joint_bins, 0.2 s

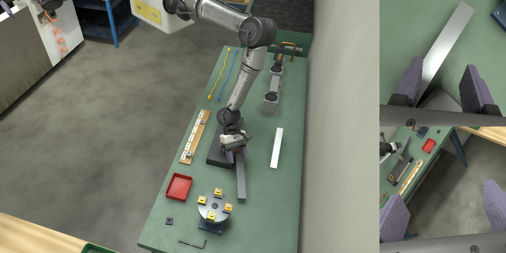R joints 83 17 -43 79 -83 86 -8, 593 -12 600, 5 79 -61, 94 -24 -25, 94. L joints -13 98 -56 101 8 -39 -33, 224 719 106, 25 58 -77, 92 -39 0, 48. Torso joints 523. Base. Camera 849 1121 1026, -47 -51 -72, -73 68 -1

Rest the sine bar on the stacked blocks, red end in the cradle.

128 128 128 128 128 128 128 255 131 124 117 109 75 157 143 132 128 128 128 128
